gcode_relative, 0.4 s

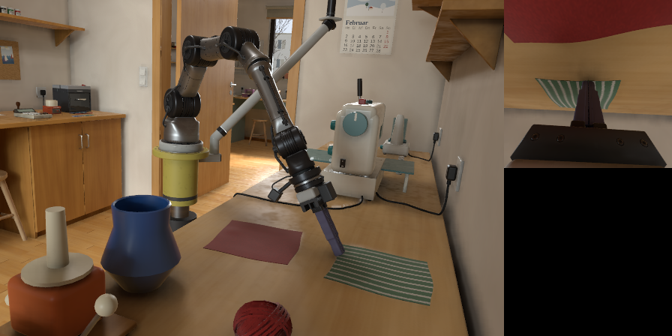R 583 203 16, 41 33 -85, -63 78 -1, 0. Camera 1186 -254 341, -90 38 -22, 38 92 6

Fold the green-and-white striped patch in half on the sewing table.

G91 G1 X0.0 Y0.0 Z0.0 A0.0 B0.0 C0.0 S4.3
